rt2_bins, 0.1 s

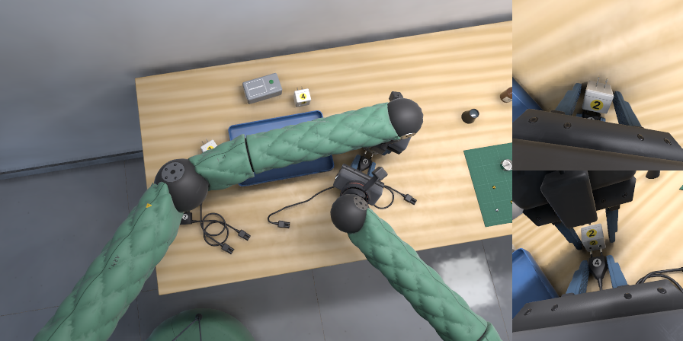R 885 -149 19, 79 -2 -62, -2 -100 -1, 33. L 943 -152 17, 0 0 -100, -2 -100 0, 58. Camera 544 4 1042, 19 9 -98, 44 -90 0

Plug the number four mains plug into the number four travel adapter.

0 128 128 134 128 128 128 210 128 129 133 128 128 128 120
